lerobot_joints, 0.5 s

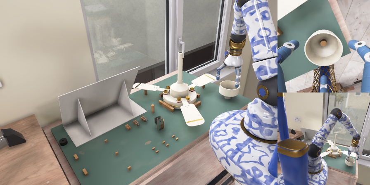R joints 21 34 -26 107 21 44 91, 393 -299 148, 0 0 -100, -87 -50 0, 118, tips 0 -67 147, 58 33 147, -58 34 147. Torso joints 570. Base. Camera -175 692 733, 72 -47 -52, -58 -81 -8
{"j1.pos": 21.5, "j2.pos": 34.0, "j3.pos": -26.1, "j4.pos": 107.1, "j5.pos": 21.1, "j6.pos": 43.7, "j7.pos": 90.7, "grip.pos": 83, "thumb_x.pos": 0.0, "thumb_y.pos": -66.8, "thumb_z.pos": 146.7, "index_x.pos": 57.8, "index_y.pos": 33.3, "index_z.pos": 146.7, "middle_x.pos": -58.3, "middle_y.pos": 33.7, "middle_z.pos": 147.1, "t1.pos": 569.8, "forward.pos": 0.0, "left.pos": 0.0, "turn_left.pos": 0.0}

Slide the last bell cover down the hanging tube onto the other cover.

{"j1.pos": 22.9, "j2.pos": 37.8, "j3.pos": -24.1, "j4.pos": 107.8, "j5.pos": 23.5, "j6.pos": 39.3, "j7.pos": 88.9, "grip.pos": 83, "thumb_x.pos": 0.0, "thumb_y.pos": -66.6, "thumb_z.pos": 146.8, "index_x.pos": 58.0, "index_y.pos": 33.3, "index_z.pos": 146.8, "middle_x.pos": -58.4, "middle_y.pos": 33.6, "middle_z.pos": 147.1, "t1.pos": 569.9, "forward.pos": 0.0, "left.pos": 0.1, "turn_left.pos": 0.0}
